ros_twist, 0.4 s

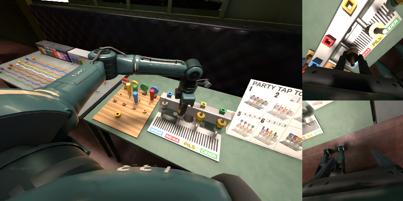R 309 -368 384, 0 0 -100, 0 -100 0, 110. L 499 117 150, 0 0 -100, -87 -50 0, 34. Base. Head 32 45. Camera 98 43 585, 60 37 -71, 52 -85 0

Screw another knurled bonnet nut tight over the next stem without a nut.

right_twist: {linear: {x: 0.000, y: 0.000, z: 0.000}, angular: {x: 0.00, y: 0.00, z: 0.00}}
right_gripper: {position: 0.110}
left_twist: {linear: {x: 0.000, y: 0.000, z: -0.001}, angular: {x: -0.02, y: 0.00, z: -2.04}}
left_gripper: {position: 0.023}
cmd_vel: {linear: {x: 0.000, y: 0.000}, angular: {z: 0.000}}
head: {pan: 0.00, tilt: 0.00}
